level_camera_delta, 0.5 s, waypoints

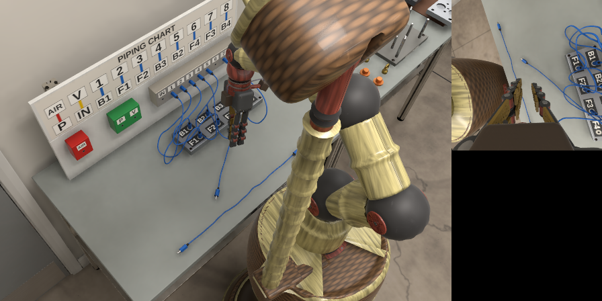R 53 1090 793, -4 96 -29, -45 24 86, 23. Base. Camera 1287, 2 83 56, 100 -2 0

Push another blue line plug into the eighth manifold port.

R455515410530410510500 B500500500
